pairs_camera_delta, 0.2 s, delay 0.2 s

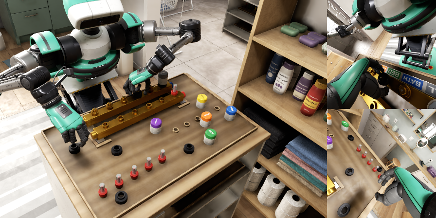R -275 93 908, -7 75 66, 84 40 -37, 28, tips 15 25 124, 24 68 125, 6 68 126, -10 40 66, -21 39 59. L -109 -73 1234, -6 75 66, 100 3 5, 47, tips 15 -16 124, 23 -78 126, 6 -78 126, -10 -40 65, -22 -39 59. Base. Camera 1707, 6 -75 -66

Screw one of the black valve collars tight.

R: position x=+0 y=+0 z=+0 grip=-1 thumb thumb_x=+0 thumb_y=+0 thumb_z=+0 index index_x=+0 index_y=+0 index_z=+0 middle middle_x=+0 middle_y=+0 middle_z=+0 ring ring_x=+0 ring_y=+0 ring_z=+0 little little_x=+0 little_y=+0 little_z=+0 | L: position x=-2 y=-1 z=+1 rotation rx=+3.1 ry=-37.6 rz=-32.8 grip=+1 thumb thumb_x=+0 thumb_y=-1 thumb_z=+0 index index_x=+0 index_y=+0 index_z=+0 middle middle_x=+0 middle_y=+0 middle_z=+0 ring ring_x=+0 ring_y=+0 ring_z=+0 little little_x=+0 little_y=+0 little_z=+0 | base forward=+0 left=+0 turn_left=+0.0
